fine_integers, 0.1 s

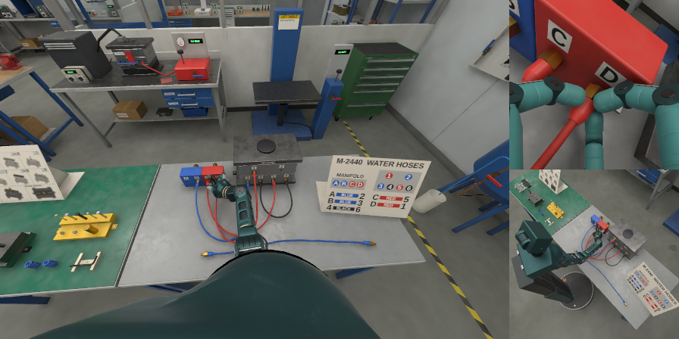R 578 326 59, 69 50 -52, 54 -84 -10, 13, tips 0 -18 136, 8 4 134, -15 9 136. Base. Camera 100 15 820, 61 14 -78, 22 -98 0
57803,32569,5864,-23876,-6318,-12838,1297,0,-1809,13600,766,442,13363,-1509,871,13598,0,0,0

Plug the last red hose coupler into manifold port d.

59498,32999,5972,-23872,-6273,-12925,22,0,-656,12830,-133,-57,12567,-8,-29,12502,-11,0,1
